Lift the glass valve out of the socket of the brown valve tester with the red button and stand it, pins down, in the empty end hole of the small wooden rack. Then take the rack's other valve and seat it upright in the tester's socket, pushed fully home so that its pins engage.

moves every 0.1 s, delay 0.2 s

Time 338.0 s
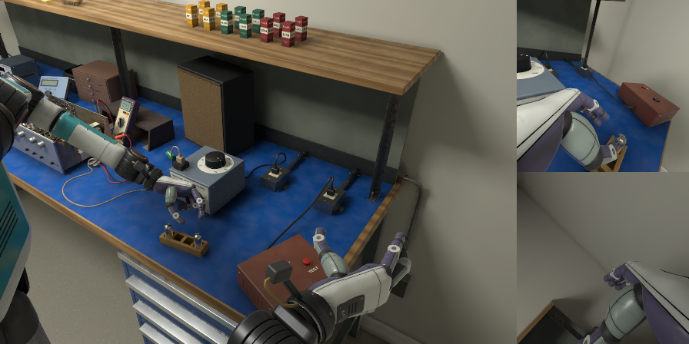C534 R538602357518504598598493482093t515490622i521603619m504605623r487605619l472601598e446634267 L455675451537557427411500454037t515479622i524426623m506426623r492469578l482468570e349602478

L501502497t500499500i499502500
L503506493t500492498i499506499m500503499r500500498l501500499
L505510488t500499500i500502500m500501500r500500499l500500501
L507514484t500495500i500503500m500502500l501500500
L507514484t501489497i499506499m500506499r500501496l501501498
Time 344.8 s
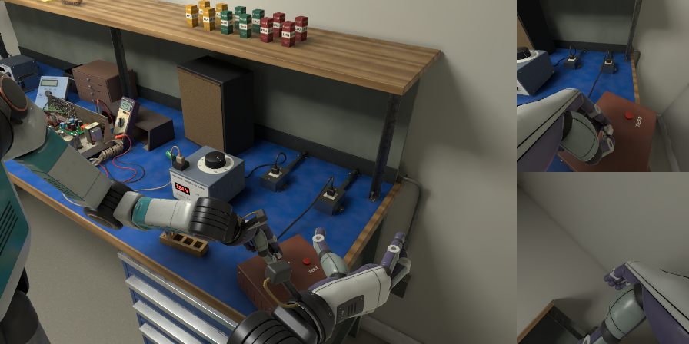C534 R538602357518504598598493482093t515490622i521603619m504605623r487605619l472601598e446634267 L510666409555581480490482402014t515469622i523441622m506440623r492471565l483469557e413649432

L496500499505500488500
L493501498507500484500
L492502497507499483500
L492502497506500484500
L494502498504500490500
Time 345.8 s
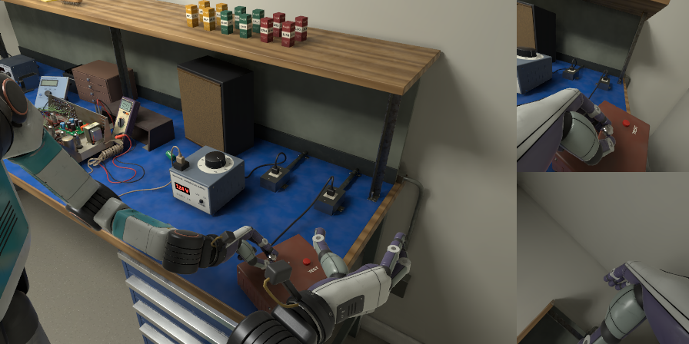C534 R538602357518504598598493482093t515490622i521603619m504605623r487605619l472601598e446634267 L507667407578562490488500401014t515469622i523441622m506440623r492471565l483469557e402651434

Lt503471487i498513496m499514493
Lt505461478i497518493m499520489
L500503499i497519493
L500504499t505459477i496520492m499522489
L500506498
L500509498t505460477e501500501
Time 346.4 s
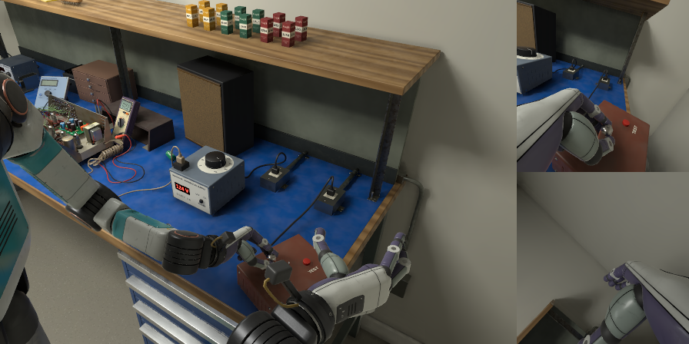C534 R538602357518504598598493482093t515490622i521603619m504605623r487605619l472601598e446634267 L507667407578561490488500401012t515468622i524442622m506440623r492471565l483469557e402651434

L500512497i500522491m497522488
L500514496
L500516496
L501516496
Lt503460477i494521492
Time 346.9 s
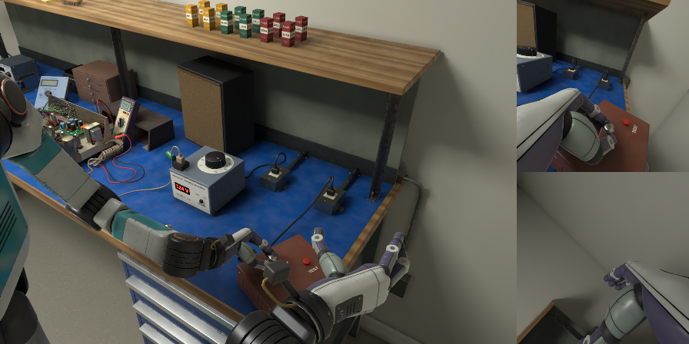C534 R537602357518504598598493482093t515490622i521603619m504605623r487605619l472601598e446634267 L507668407579561491489500401012t518468621i525441622m509440623r492471565l483469557e402651434

R502501500
hold
R503501500 L502513495500501502500
hold
R502500500
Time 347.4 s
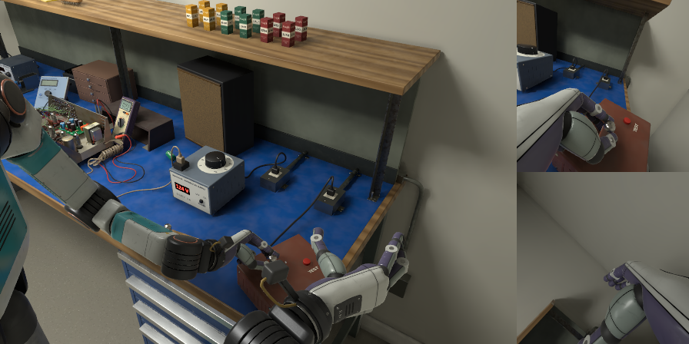C534 R537602357518504598598493482093t515490622i521603619m504605623r487605619l472601598e446634267 L507669407579560491489500401012t521467621i530441622m509439623r492471565l483469557e401652434

L503512496
L502508497
R502501499 L502505498
L502502499
L501499500i490520492
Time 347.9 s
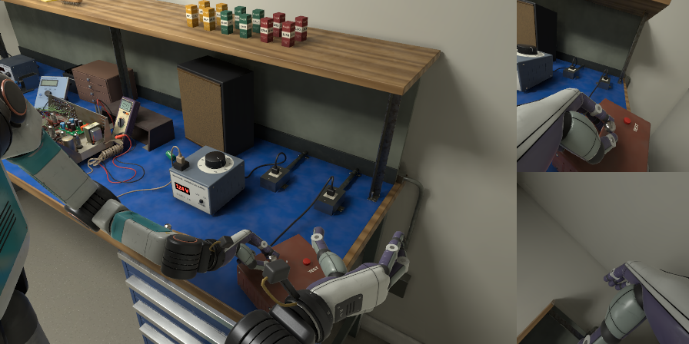C534 R537602357518504598598493482093t515490622i521603619m504605623r487605619l472601598e446634267 L507669407579561491488500401012t521467621i530441622m509440623r492471565l483469557e401652434

L501498500
L501497501
Li501524491
hold
hold
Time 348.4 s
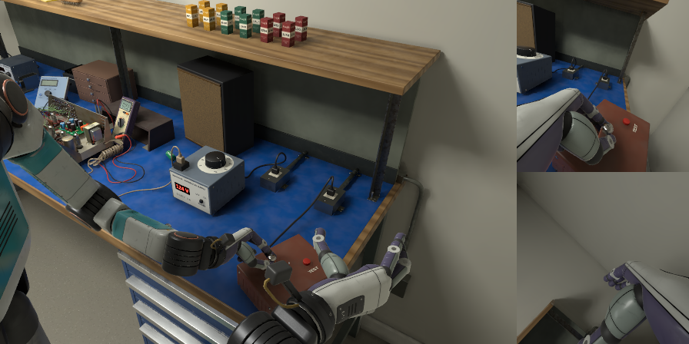C534 R538602357518504598598493482093t515490622i521603619m504605623r487605619l472601598e446634267 L507668407578562490487500401012t518467621i520440622m507440623r492471565l483469557e402651434

Lt501478491i500512496m498512495r500500499l500499500
Lt499500500i499500500m499500500r500500501l501500500
Lt499500500i499499500m500499500r499500500l500500501
Lt500500499i498499500r500500499l500501500
Lt500499499m501499499r500500499
Lt500500499i499499500m500499500
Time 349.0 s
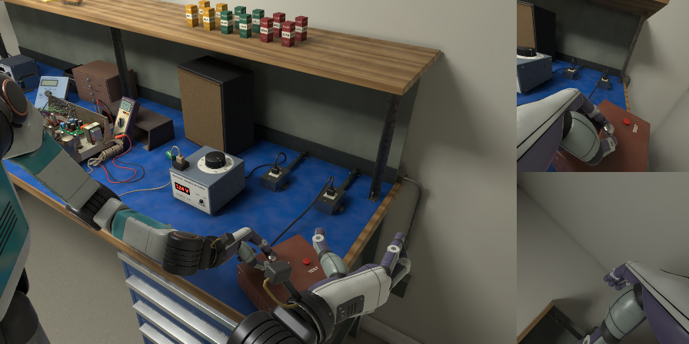C534 R538602357518504598598493482093t515490622i521603619m504605623r487605619l472601598e446634267 L507667407578562490488500401017t517471622i519438622m507438623r492471565l483469557e402651434

Lt500503500i499495500m500495500r500500501l501500501
Lt499507500i501490500m500492500r500499505l500500502
Lt498510500i502487500m500489500r500499505l500499507
Lt498506501
Li501495501r499498508l500499509
Li501500500r499499503l500499504
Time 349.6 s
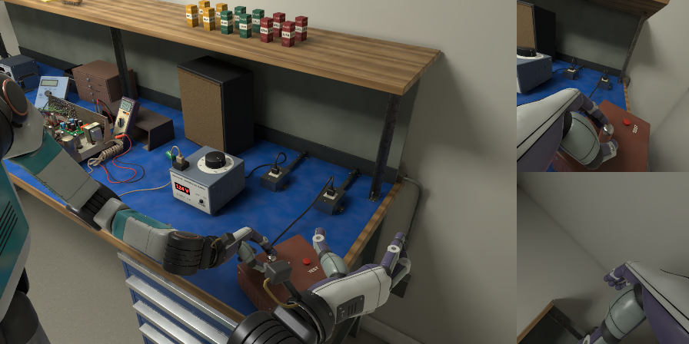C534 R538602357518504598598493482093t515490622i521603619m504605623r487605619l472601598e446634267 L507667407578562490488500401036t516479622i520428622m507428623r492470569l483469561e402651434

L497498500t500499500i503501500m499500500r499499503
L493494500r500499503l500499502
L488488502r500499503
L482482503e492497510
L475479503r500500501l500500504e488497512
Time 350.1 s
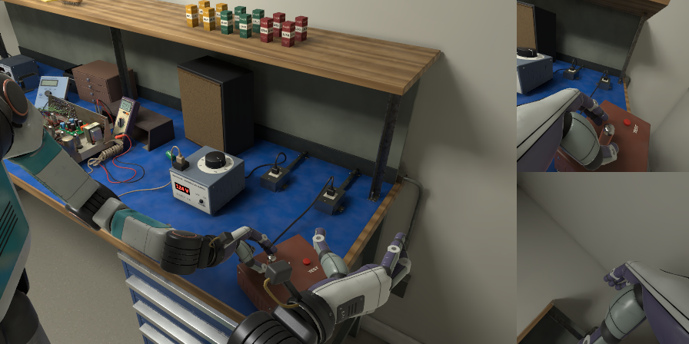C534 R538602357518504598598493482093t515490622i521603619m504605623r487605619l472601598e446634267 L504665408578562490488500401038t515479622i524426623m506426623r491469577l482468567e400651435

L468477504e482497512
L464477505l500500502e479497512
L464478505e480497512
L471482504e484497510
L481487503l500499501
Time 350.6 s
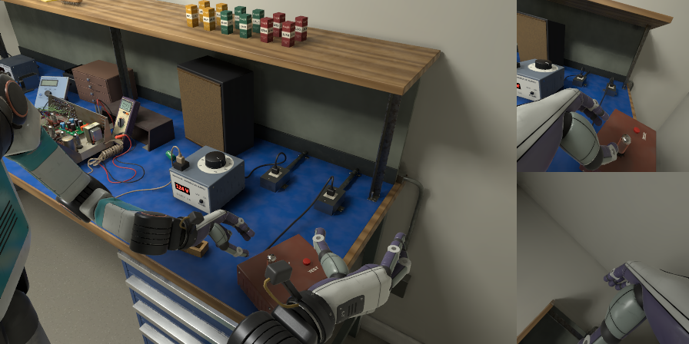C534 R538602357518504598598493482093t515490622i521603619m504605623r487605619l472601598e446634267 L487653410578562490488500401038t515479622i524426623m506426623r491468578l482468570e390650442

L490493501
hold
L499500500
hold
hold
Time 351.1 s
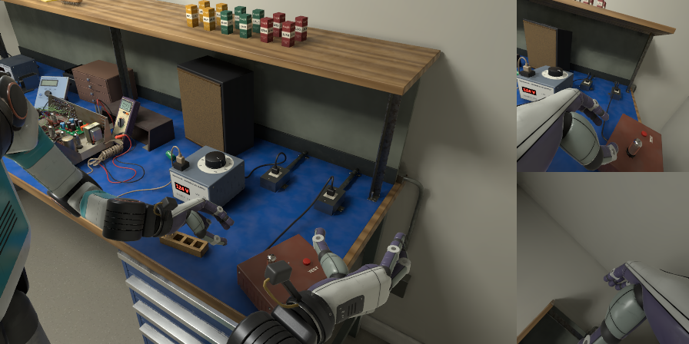C534 R538602357518504598598493482093t515490622i521603619m504605623r487605619l472601598e446634267 L481649410578562490488500401038t515479622i524426623m506426623r491468578l482468570e387649444

hold
hold
hold
hold
hold
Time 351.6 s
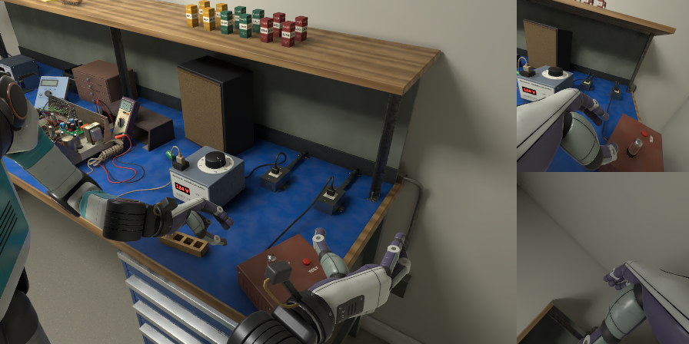C534 R538602357518504598598493482093t515490622i521603619m504605623r487605619l472601598e446634267 L481649410578562490488500401038t515479622i524426623m506426623r491468578l482468570e387649444

hold
hold
hold
hold
hold
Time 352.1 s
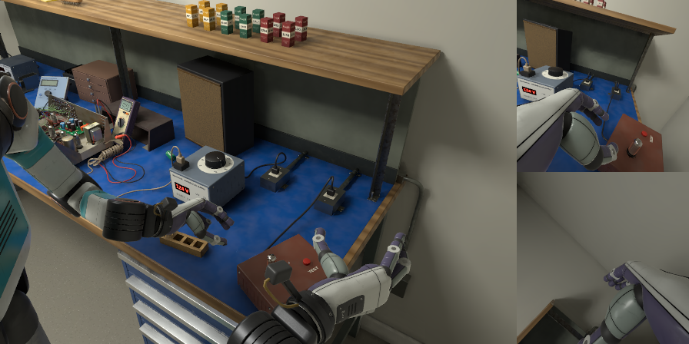C534 R538602357518504598598493482093t515490622i521603619m504605623r487605619l472601598e446634267 L481649410578562490488500401038t515479622i524426623m506426623r491468578l482468570e387649444

done
